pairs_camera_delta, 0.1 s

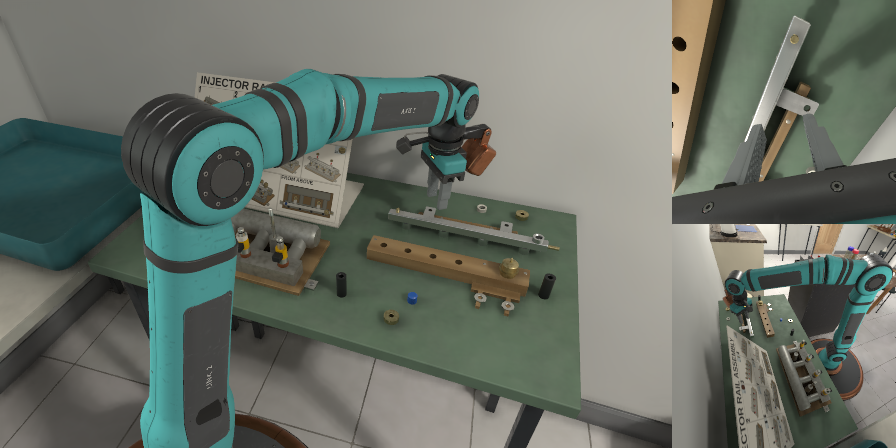R 222 -59 1012, 2 78 62, -27 -60 76, 40. Camera 671, -3 -78 -62

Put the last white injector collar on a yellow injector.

position x=+59 y=-8 z=+27 rotation rx=+0.2 ry=+5.0 rz=+3.4
